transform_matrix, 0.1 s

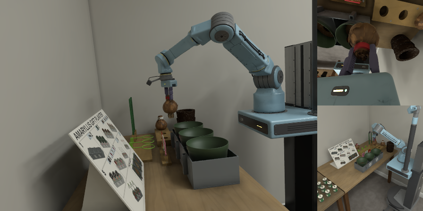R 577 -47 271, 0 -1 -100, 36 -93 0, 33. Base. Camera 684 1058 369, -5 -99 -12, -99 6 -9
matrix: 0.931 0.364 -0.002 0.577 0.364 -0.931 -0.005 -0.047 -0.004 0.004 -1.000 0.271; gripper: 0.033
base: 0.000 0.000 0.000

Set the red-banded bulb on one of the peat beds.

matrix: 0.931 0.364 -0.002 0.565 0.364 -0.931 -0.001 0.007 -0.003 0.000 -1.000 0.272; gripper: 0.027
